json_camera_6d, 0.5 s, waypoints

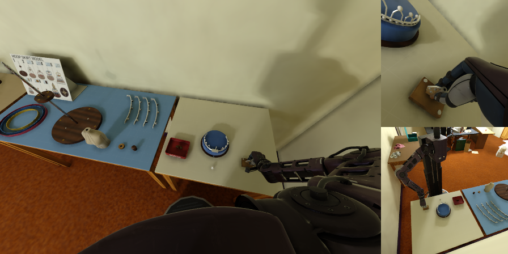R 334 189 727, 2 51 86, 19 -85 49, 5, tips 13 28 105, 20 45 106, 5 47 106, -8 34 55, -18 33 50. Base. Head -10 56. Camera 755, 0 -56 -83
{"arm": {"position": [0.334, 0.189, 0.727], "rotation": [-0.983, -0.150, 0.110, 0.185, -0.849, 0.494], "gripper": 0.005, "thumb": [0.013, 0.028, 0.105], "index": [0.020, 0.045, 0.106], "middle": [0.005, 0.047, 0.106], "ring": [-0.008, 0.034, 0.055], "little": [-0.018, 0.033, 0.050]}, "base": [0.000, 0.000, 0.000], "head": [-0.173, 0.976]}

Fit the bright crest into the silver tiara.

{"arm": {"position": [0.334, 0.183, 0.721], "rotation": [-0.983, -0.150, 0.110, 0.185, -0.849, 0.494], "gripper": 0.000, "thumb": [0.014, 0.042, 0.102], "index": [0.019, 0.040, 0.104], "middle": [0.005, 0.043, 0.103], "ring": [-0.008, 0.034, 0.051], "little": [-0.017, 0.033, 0.046]}, "base": [0.000, 0.000, 0.000], "head": [-0.173, 0.975]}
